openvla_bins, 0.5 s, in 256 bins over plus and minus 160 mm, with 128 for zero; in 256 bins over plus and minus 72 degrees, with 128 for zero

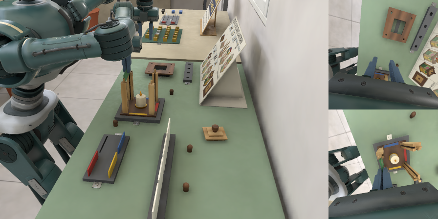R -138 -151 1146, -1 86 51, 99 6 -9, 3. L -81 -315 1340, -1 86 51, 99 6 -9, 34. Base. Camera 621, 1 -86 -51

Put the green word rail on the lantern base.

127 178 157 128 128 128 0 128 128 128 128 128 128 78 128 128 128
